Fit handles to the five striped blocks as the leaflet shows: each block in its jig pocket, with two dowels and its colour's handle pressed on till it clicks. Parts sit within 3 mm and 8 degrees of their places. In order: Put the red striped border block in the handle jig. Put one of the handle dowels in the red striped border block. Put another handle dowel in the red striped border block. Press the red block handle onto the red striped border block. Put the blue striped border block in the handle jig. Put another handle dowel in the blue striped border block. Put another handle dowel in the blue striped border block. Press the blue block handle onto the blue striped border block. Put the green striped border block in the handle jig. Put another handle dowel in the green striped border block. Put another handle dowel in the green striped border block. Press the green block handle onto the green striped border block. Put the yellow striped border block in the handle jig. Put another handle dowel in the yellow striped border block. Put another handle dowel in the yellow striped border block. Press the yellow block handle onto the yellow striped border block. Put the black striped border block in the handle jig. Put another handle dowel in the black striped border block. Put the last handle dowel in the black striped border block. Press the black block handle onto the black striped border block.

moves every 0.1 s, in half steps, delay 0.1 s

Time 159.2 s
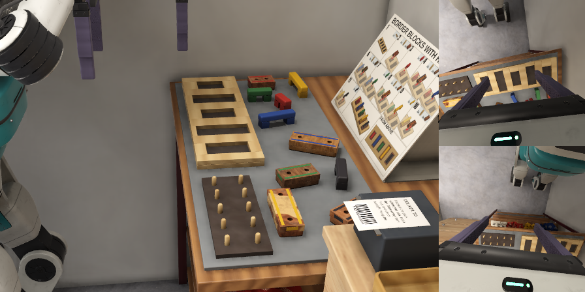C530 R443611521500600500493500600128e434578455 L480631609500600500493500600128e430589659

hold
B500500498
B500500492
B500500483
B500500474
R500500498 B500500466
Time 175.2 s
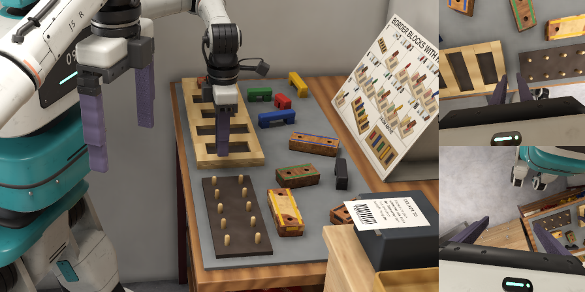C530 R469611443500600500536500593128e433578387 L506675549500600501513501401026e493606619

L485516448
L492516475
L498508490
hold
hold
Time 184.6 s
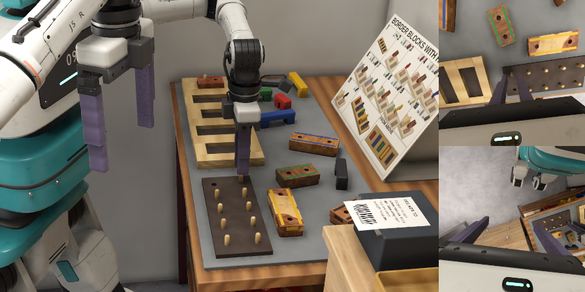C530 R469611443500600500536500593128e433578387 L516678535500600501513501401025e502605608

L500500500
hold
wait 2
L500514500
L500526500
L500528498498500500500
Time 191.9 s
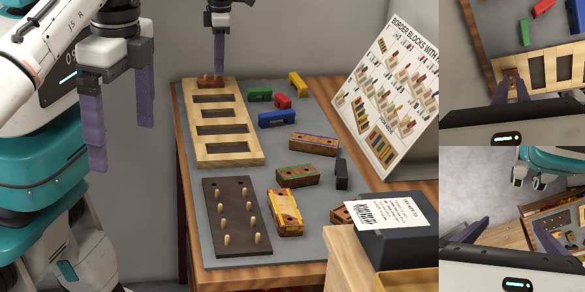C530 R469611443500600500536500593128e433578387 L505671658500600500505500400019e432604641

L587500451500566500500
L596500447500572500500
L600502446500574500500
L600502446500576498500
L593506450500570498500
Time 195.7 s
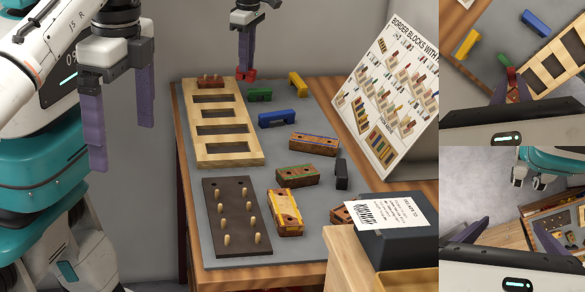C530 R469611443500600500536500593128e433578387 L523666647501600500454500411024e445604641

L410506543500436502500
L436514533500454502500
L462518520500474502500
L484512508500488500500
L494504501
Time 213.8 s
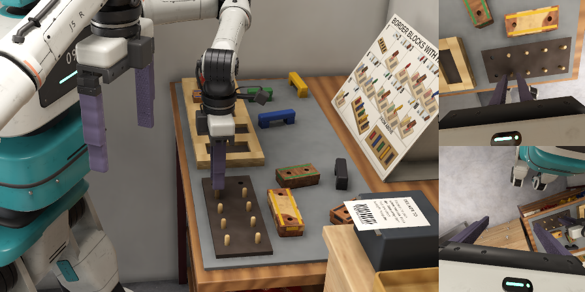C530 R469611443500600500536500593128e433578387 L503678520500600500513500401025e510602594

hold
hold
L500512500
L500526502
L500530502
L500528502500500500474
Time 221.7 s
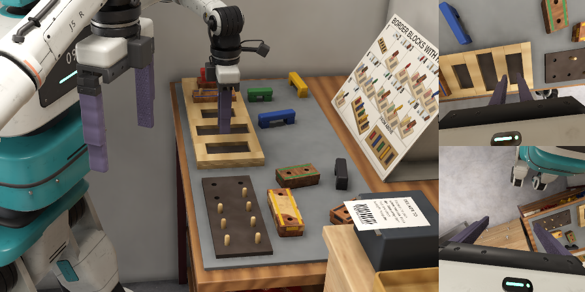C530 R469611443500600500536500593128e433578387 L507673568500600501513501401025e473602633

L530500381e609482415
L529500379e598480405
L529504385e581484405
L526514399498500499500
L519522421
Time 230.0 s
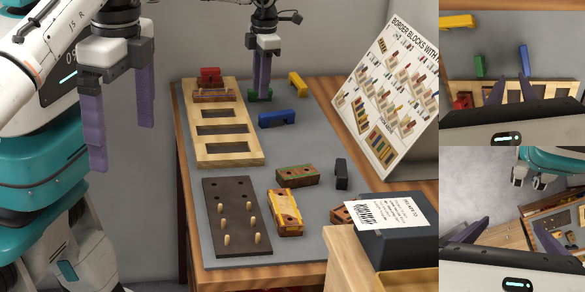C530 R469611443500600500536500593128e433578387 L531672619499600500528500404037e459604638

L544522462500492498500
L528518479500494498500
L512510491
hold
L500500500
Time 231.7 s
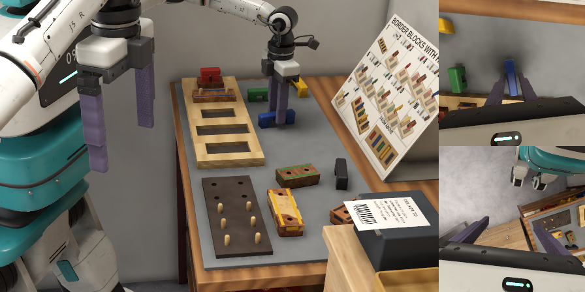C530 R469611443500600500536500593128e433578387 L542686610500600500535500406028e472603633

hold
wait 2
L500488500
L498472500
L493448506500502500500
L484430512500504502500
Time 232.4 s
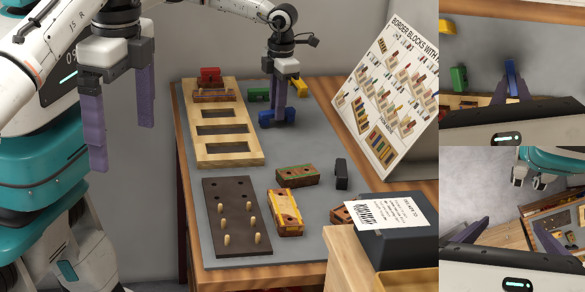C530 R469611443500600500536500593128e433578387 L542684610500600500535500406023e472603634

L462430522500506502500
Re500500500 L441442535500508500500e439516521
L422464551500512500500e418524525
L407484558500514502500e406530520
L400496562501514504500e398532513
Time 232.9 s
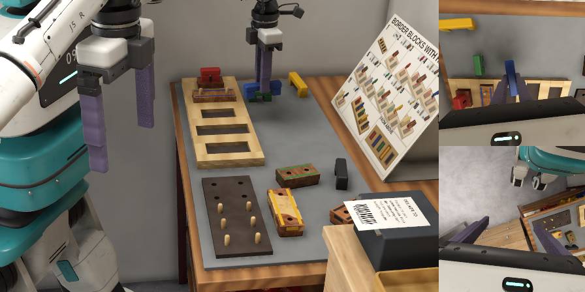C530 R469611443500600500536500593128e433578387 L530667618501600500528500404023e457605639

L404500559499514502500
L411504557500514502500
L425508548500512502500
L448514532500508502500e441488496
L468516520500504502500
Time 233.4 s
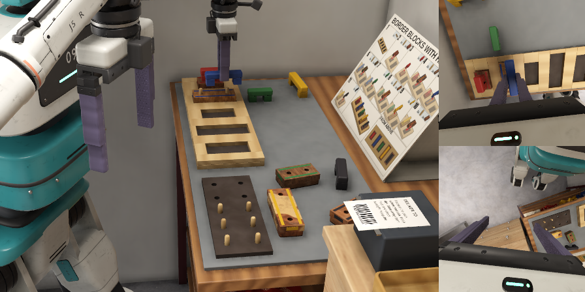C530 R469611443500600500536500593128e433578387 L507667632500600500516500401023e431612640

L486510510
L497504503500502500500
hold
hold
hold
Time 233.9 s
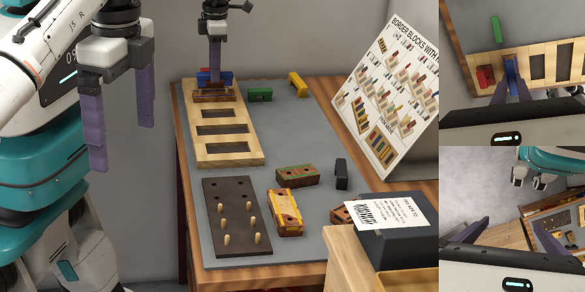C530 R469611443500600500536500593128e433578387 L500669636500600500513500401023e426610639

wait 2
L500504500
L500508498500498500500
L498512500
L498512500
L500514500
L500516500
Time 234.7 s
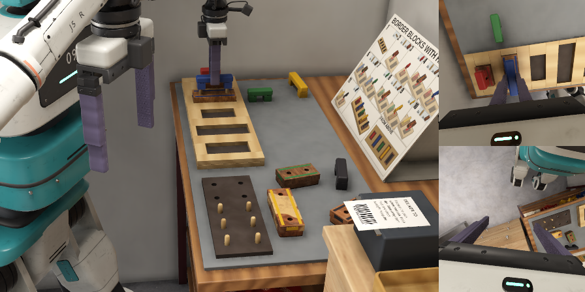C530 R469611443500600500536500593128e433578387 L500672636500600500514500401023e426610639

L500516500
L500514500
L500512500
L500510500
L500508500
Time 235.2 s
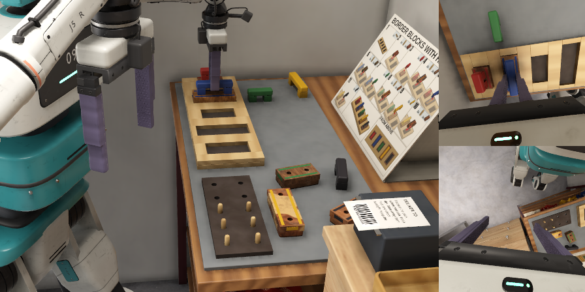C530 R469611443500600500536500593128e433578387 L500675636500600500514500401023e426610639

L500508500
L500510500
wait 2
L502504500
L502502500500500500515e502508500
L500500500500500500510
hold
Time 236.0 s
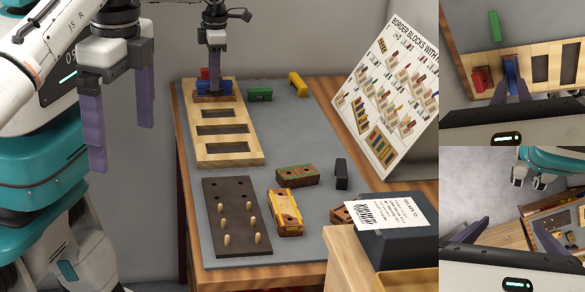C530 R469611443500600500536500593128e433578387 L500676636500600500514500401023e425610639

hold
L500498500
L500486500
L502472500
L501464498
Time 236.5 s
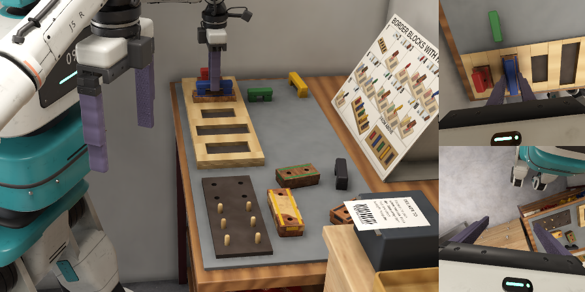C530 R469611443500600500536500593128e433578387 L500674636500600500514500401033e425610639

L501466496
L508480482
L519494462500498500531
L535500433500496500500e545500505
L545500410500494500500e563498505
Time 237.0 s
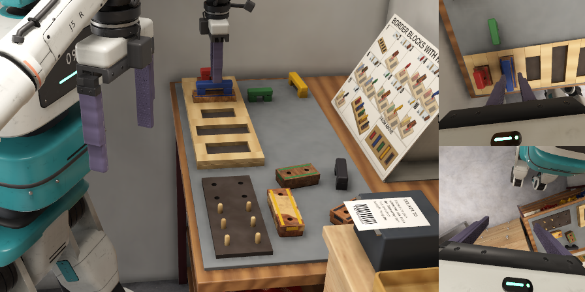C530 R469611443500600500536500593128e433578387 L502668632500600500514500401033e428609640

L555500398500494500500e580488505
L557502391498494500500e593484499
L556502387498494500500e601486491
L558498386500494498500e605480482
L556500387500494498500
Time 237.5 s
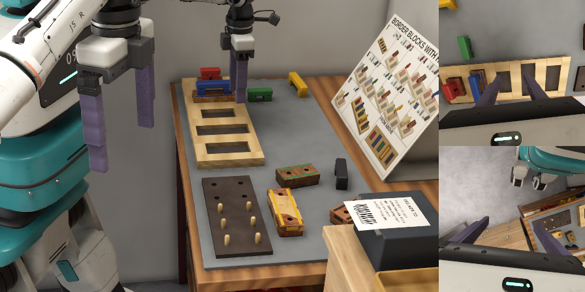C530 R469611443500600500536500593128e433578387 L515668607499600500519500402064e452606640

L557500389498494500500
L557500389498492500500
L556500387498492499500
L558500386498494499500
L557500389500494498500
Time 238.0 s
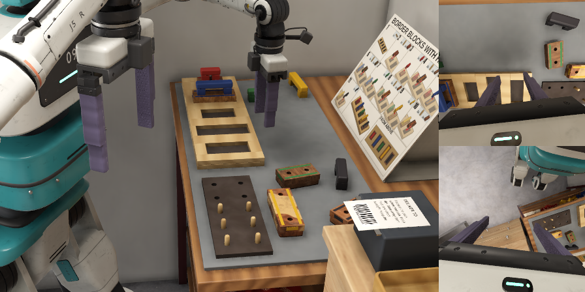C530 R469611443500600500536500593128e433578387 L533668572499600500526501404064e482599628

L555504391500494498500
L553512398498494499500e568488419
L542530419e549498434
L530540445500498498500
L517538471
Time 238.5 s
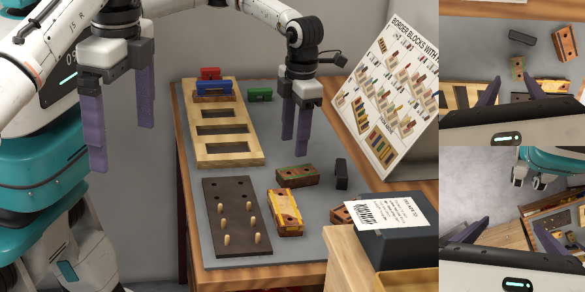C530 R469611443500600500536500593128e433578387 L547671544499600500531501405064e504597605

L508528490
L502512500
hold
hold
hold
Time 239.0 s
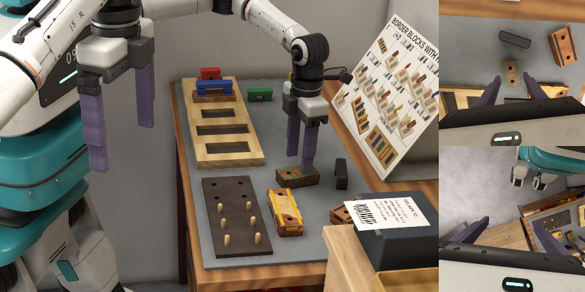C530 R469611443500600500536500593128e433578387 L549677540500600500532500405064e507599601

hold
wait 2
L500516502
L500532502
L500536502
L500530500500500500475
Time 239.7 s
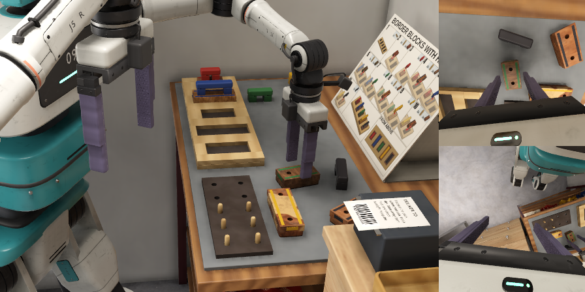C530 R469611443500600500536500593128e433578387 L549682541500600500532500405064e507601601

L500520500
L500512500
hold
hold
hold
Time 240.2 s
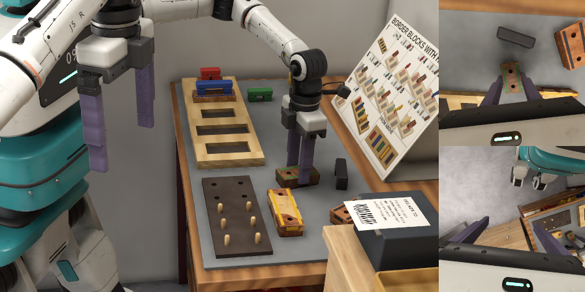C530 R469611443500600500536500593128e433578387 L549686541500600500532500405049e507603601

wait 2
L493484512
L483468529500502500500
L468452553500504500500
L453446576500506500500
L441462593500508500500
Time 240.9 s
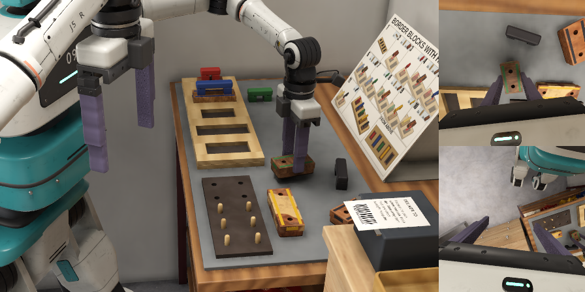C530 R469611443500600500536500593128e433578387 L546681545500600500531500405049e502600608

L434484605500508502500
L432496608500508502500
L432498608500508502500
L432500608500508502500
L432500608500508502500
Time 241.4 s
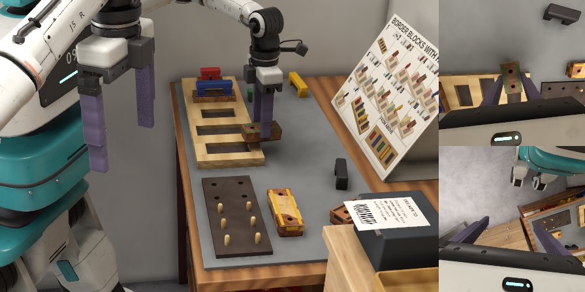C530 R469611443500600500536500593128e433578387 L528674575501600499523499403049e477602631

L432500608502508501500e379518537
L434500605502508501500e381522526
L438504596500508502500e394518512
L445506586500506502500e406508505
L462512561502504501500e438502501
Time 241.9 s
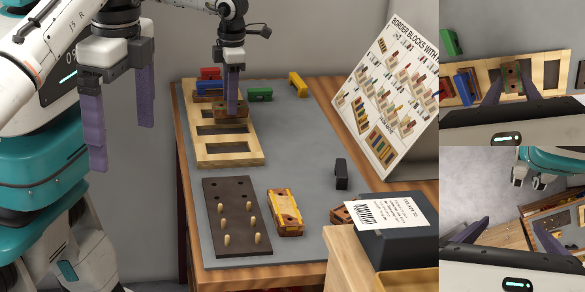C530 R469611443500600500536500593128e433578387 L509675604500600499516499401049e443606641

L476516537e465504499
L490510517
hold
L500502500
hold
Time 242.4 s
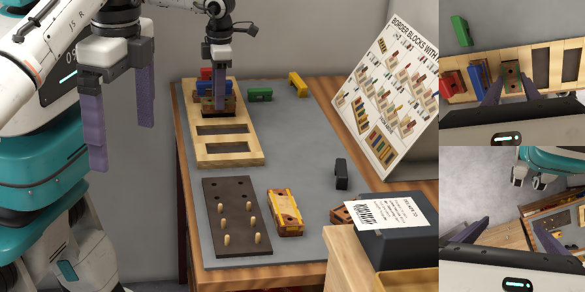C530 R469611443500600500536500593128e433578387 L503677613500600500514500401049e434607641

hold
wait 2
L500504500500502500500
L500510500
L500514500
L502514500500500498500
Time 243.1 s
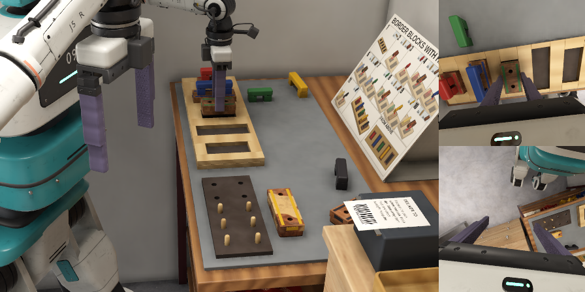C530 R469611443500600500536500593128e433578387 L503679613499600500513500401049e434607641

L500512500
L500512500
L500512500
L500510500
L500506500
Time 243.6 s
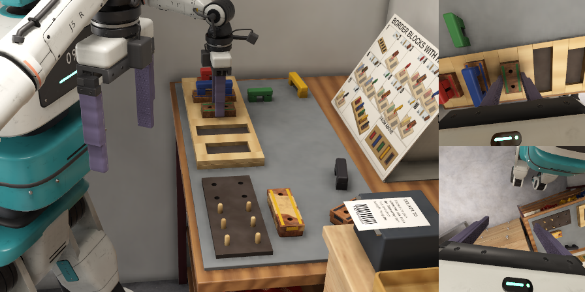C530 R469611443500600500536500593128e433578387 L503682613500600500513500401049e434607641

hold
hold
L500500500
L500500500500500500514
L500500500500500500510
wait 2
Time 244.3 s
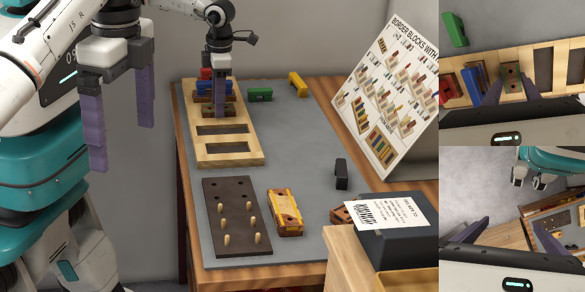C530 R469611443500600500536500593128e433578387 L503683613500600500513500401052e434606641

hold
hold
hold
L500500500500500500506
L500498500
L500486500
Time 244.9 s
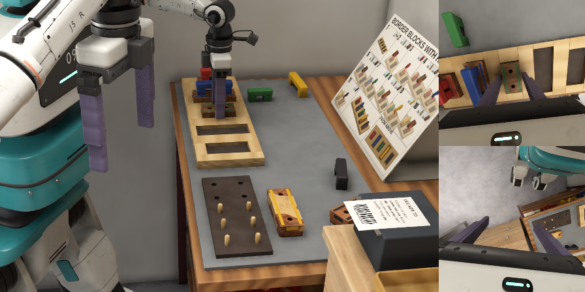C530 R469611443500600500536500593128e433578387 L503683613500600500513500401059e434606641

L500472498
L500460492
L503456481e510508500
L505470453
L507488428500500500467
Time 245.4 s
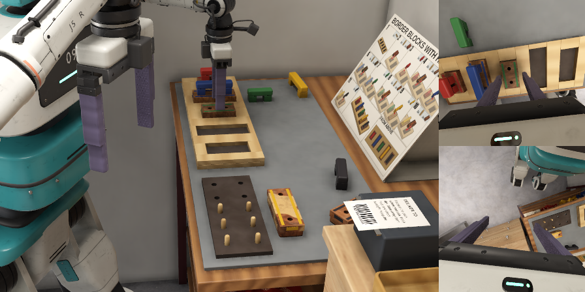C530 R469611443500600500536500593128e433578387 L503676612500600500513500401059e434607641

L509498403
L511500386
L509500378e604492486
L508500376
L506500377
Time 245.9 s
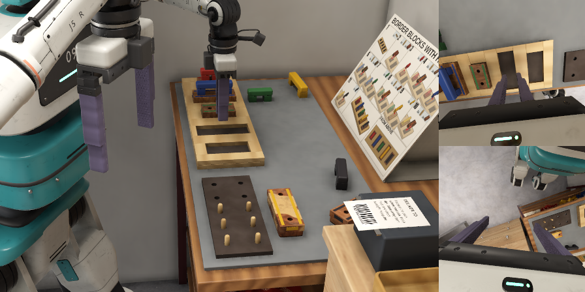C530 R469611443500600500536500593128e433578387 L506673584500600501513501401026e455604639

L504500377
L502500378
L502500378e614480420
L500500378e607478407
L498498377
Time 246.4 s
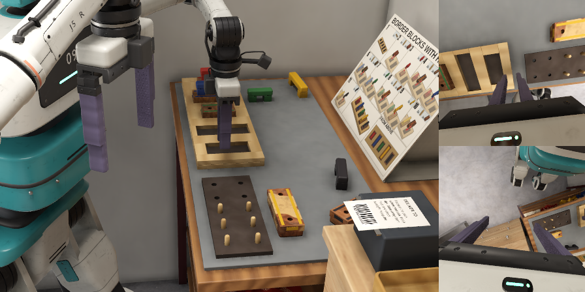C530 R469611443500600500536500593128e433578387 L507673550500600501513501401026e489600622

L496500377
L496502379
L495510390
L495518404
L497522431e523506434
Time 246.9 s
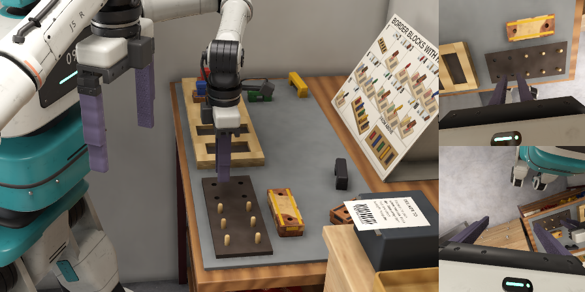C530 R469611443500600500536500593128e433578387 L506674518500600501513501401026e511598591

L500520459e511504462
L500512484
L501504496498500500500
hold
L500500500
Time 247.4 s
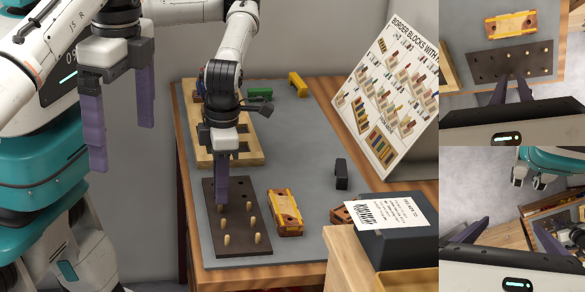C530 R469611443500600500536500593128e433578387 L505678507500600501513501401026e515599580

hold
hold
hold
L500512500
L500526500
L500530502
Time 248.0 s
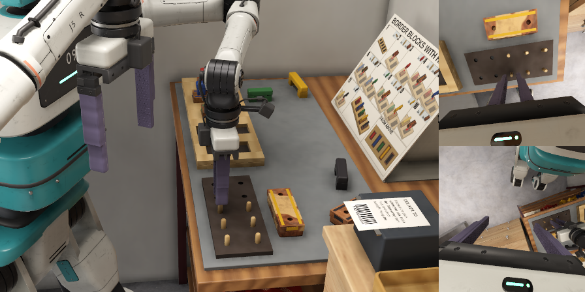C530 R469611443500600500536500593128e433578387 L505679507500600500513500401026e515600580

L500526502500500500474
L500518500
L500510500
L500504500
hold
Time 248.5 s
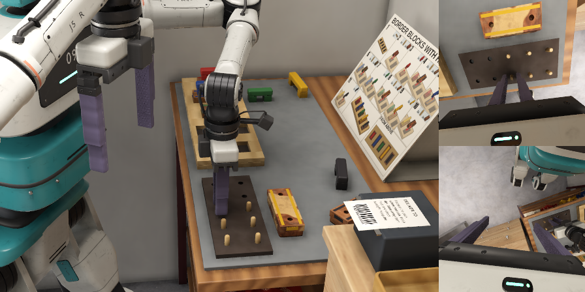C530 R469611443500600500536500593128e433578387 L505685507500600500513500401026e515603580

hold
L500488500
L500470502
L502446510
L504430524
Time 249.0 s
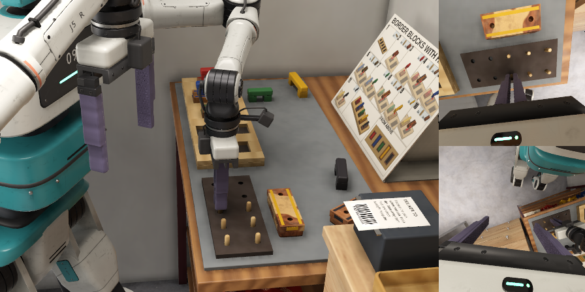C530 R469611443500600500536500593128e433578387 L505682507500600500513500401008e515601581

L509432551500500500500
L514446579
L515468601e454486602
L515488616e439500610
L510498621e425508612
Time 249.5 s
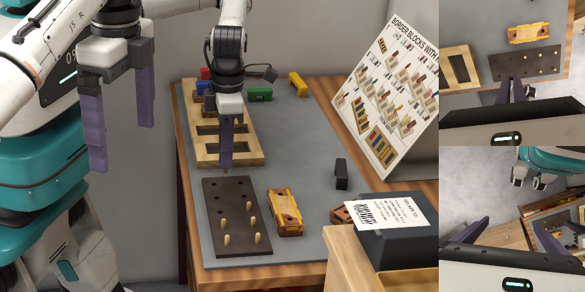C530 R469611443500600500536500593128e433578387 L508667524500600499513499401008e507595600

L506500622
L502500621
L497500620
L493500621
L489502622
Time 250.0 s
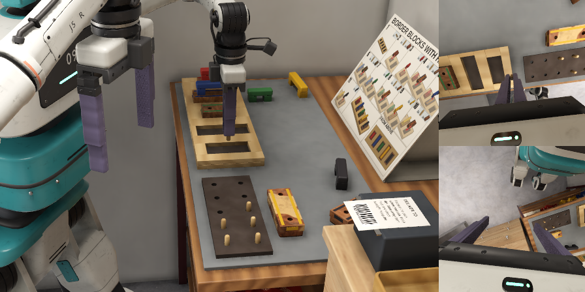C530 R469611443500600500536500593128e433578387 L509666554500600499513499401008e482600628

L485502621
L481500620
L476500619e386524521
L472502618e389522511
L471504606e407518501
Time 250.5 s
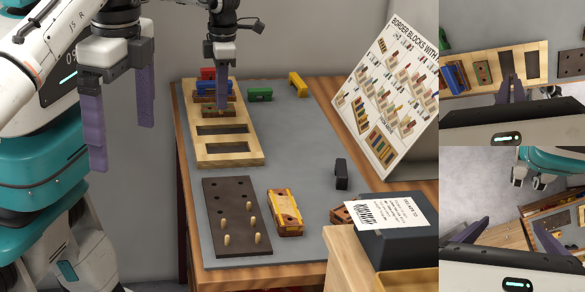C530 R469611443500600500536500593128e433578387 L504666591500600499513499401008e448606640

L473508591e425514496
L481512565e450506496
L487516540e470506495
L494510518e489504497
hold
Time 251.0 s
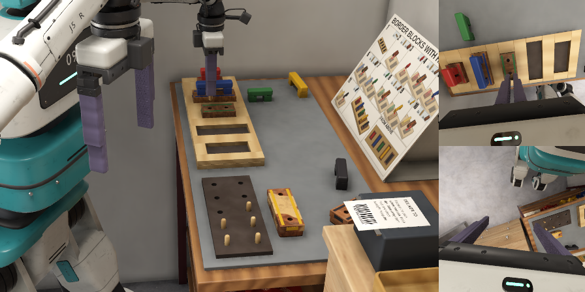C530 R469611443500600500536500593128e433578387 L498669612500600499513499401008e429610640

hold
hold
hold
hold
hold
L500514500
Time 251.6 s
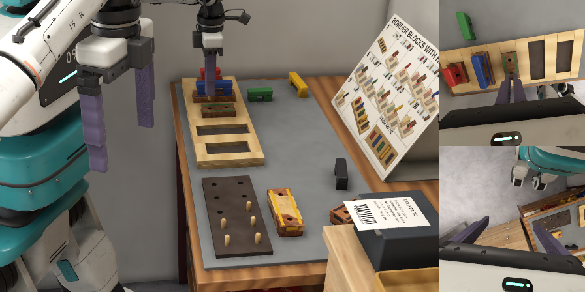C530 R469611443500600500536500593128e433578387 L498669612500600500513500401008e428610640

L500528500
L500528500
L500522502
L500520500
L500518500
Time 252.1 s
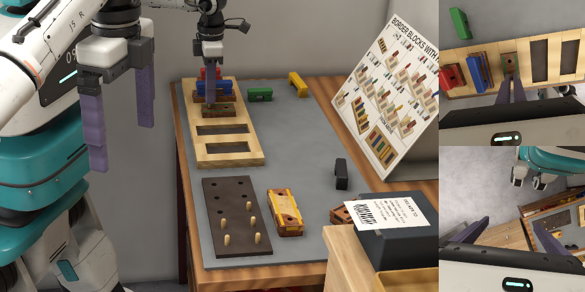C530 R469611443500600500536500593128e433578387 L498675613500600500513500401008e428609640

L500516500502500500500
L500512500
L500508500
hold
hold
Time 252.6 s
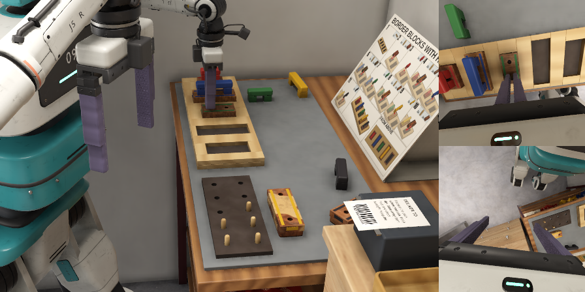C530 R469611443500600500536500593128e433578387 L498679612500600500513500401008e428609640

L500502500500500500514
L500502500500500500510
hold
hold
L500492500
L500478500
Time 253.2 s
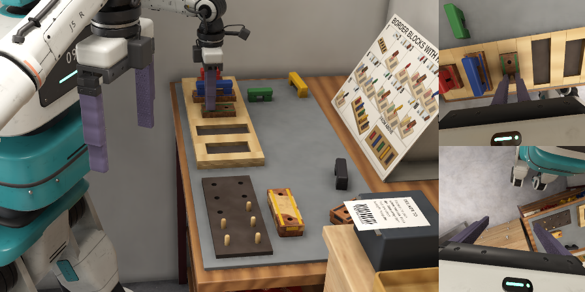C530 R469611443500600500536500593128e433578387 L498679612500600500513500401018e428609640

L500472498e504504499
L501476496e504510499
L505484480e515502502
L511494454e534496504
L516500426500500500507
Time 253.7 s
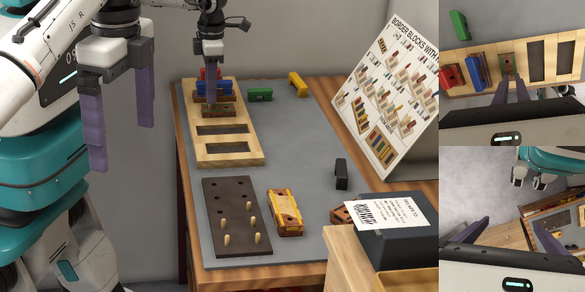C530 R469611443500600500536500593128e433578387 L498673611500600500513500401018e429610640

L523500401
L523502385
L525500378
L527500376498500500500
L527500376
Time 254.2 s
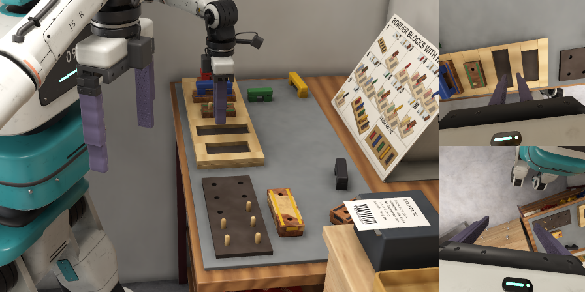C530 R469611443500600500536500593128e433578387 L505673580500600501513501401025e455605639

L527500376
L527498378
L527498378
L527500376e604476404
L527500376
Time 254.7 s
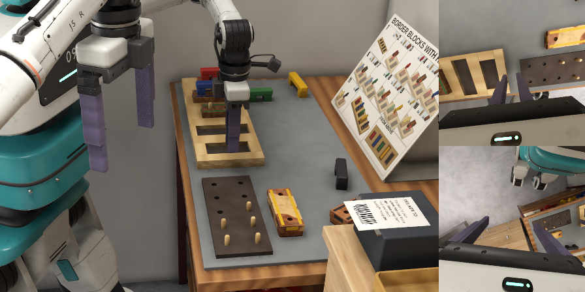C530 R469611443500600500536500593128e433578387 L512673546500600501513501401025e491599621

L529498377
L526504382
L525514393
L518520417
L513522445
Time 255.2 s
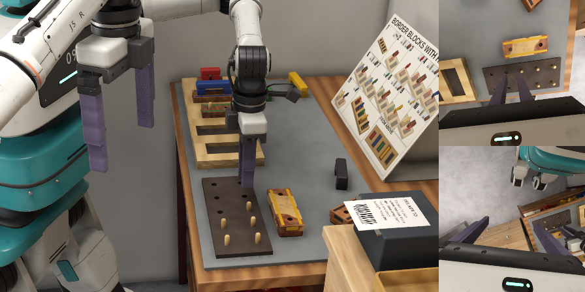C530 R469611443500600500536500593128e433578387 L518675517500600501513501401025e512596590

L509516471
L506508490
hold
hold
hold
